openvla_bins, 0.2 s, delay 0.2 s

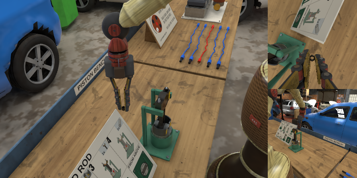R -39 54 818, 5 86 51, -100 7 -1, 11. Base. Camera 814, -5 -76 -65

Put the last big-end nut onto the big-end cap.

148 104 102 125 93 98 7 128 128 128
